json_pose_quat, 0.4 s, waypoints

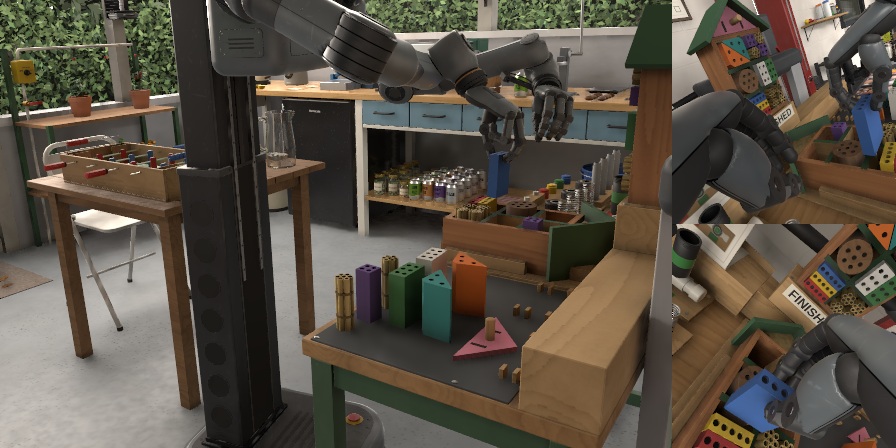R 510 35 194, 0 -6 -100, 97 -24 1, 16, tips 17 30 124, 25 63 125, 6 62 125, -13 42 62. L 570 203 210, -7 -53 -85, -52 74 -42, 10, tips 17 -34 123, 25 -60 124, 6 -60 125, -14 -60 121. Base. Camera 702 -1224 441, -38 88 -29, 92 39 -3
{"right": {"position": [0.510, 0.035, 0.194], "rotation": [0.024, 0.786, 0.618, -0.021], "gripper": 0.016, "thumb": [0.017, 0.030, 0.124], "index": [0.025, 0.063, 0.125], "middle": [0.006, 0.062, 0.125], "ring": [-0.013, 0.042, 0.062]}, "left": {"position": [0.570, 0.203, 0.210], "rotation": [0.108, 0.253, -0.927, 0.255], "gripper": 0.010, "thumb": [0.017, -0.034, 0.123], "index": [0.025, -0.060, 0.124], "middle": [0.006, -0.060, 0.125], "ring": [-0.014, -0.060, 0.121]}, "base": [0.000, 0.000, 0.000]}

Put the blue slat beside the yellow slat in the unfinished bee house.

{"right": {"position": [0.508, 0.036, 0.174], "rotation": [0.027, 0.778, 0.627, -0.024], "gripper": 0.001, "thumb": [0.017, 0.034, 0.123], "index": [0.025, 0.061, 0.124], "middle": [0.006, 0.060, 0.124]}, "left": {"position": [0.570, 0.205, 0.210], "thumb": [0.016, -0.034, 0.124], "index": [0.024, -0.060, 0.125]}}
